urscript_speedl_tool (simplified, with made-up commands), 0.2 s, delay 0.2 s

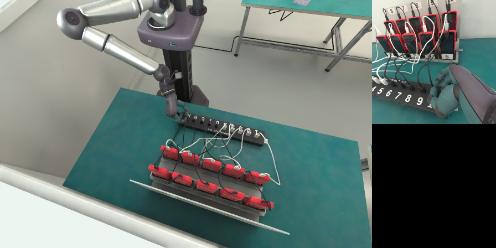R -32 704 389, 67 71 -23, -33 0 -94, 0, tips 21 42 103, 19 56 107, 6 45 63, -10 43 56, -22 41 51. Base. Camera 754, -5 89 45, 100 6 0

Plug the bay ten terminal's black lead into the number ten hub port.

speedl(in_tool([0.014, 0.005, -0.033, 0.00, 0.00, 0.00]), a=5)
rq_move(255)
set_thumb([-0.003, -0.040, 0.012])
set_index([-0.005, 0.040, 0.015])
set_middle([0.000, -0.005, 0.030])
set_ring([0.001, -0.008, 0.029])
set_little([0.001, -0.006, 0.021])
set_base([0.000, 0.000, 0.00])
